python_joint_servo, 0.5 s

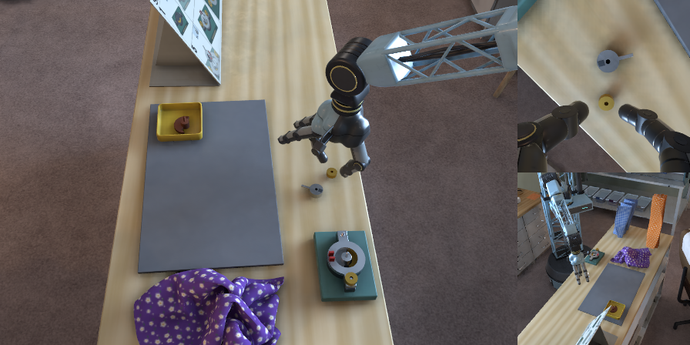R joints 27 51 22 79 -21 54 5, 829 -191 61, -1 1 -100, 100 -9 -1, 36, tips 0 -31 176, 30 124 157, 0 29 178, -30 125 157. Torso joints 480. Camera 584 498 952, 33 -51 -80, -83 -56 2
arm.servo_j([0.473, 0.897, 0.378, 1.381, -0.359, 0.941, 0.083])
arm.gripper.move(0.036)
arm.move_thumb(0.000, -0.031, 0.176)
arm.move_index(0.030, 0.124, 0.157)
arm.move_middle(0.000, 0.029, 0.178)
arm.move_ring(-0.030, 0.125, 0.157)
torso.move(0.480)

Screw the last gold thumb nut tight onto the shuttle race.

arm.servo_j([0.486, 0.925, 0.393, 1.359, -0.392, 0.933, 0.079])
arm.move_index(0.030, 0.124, 0.158)
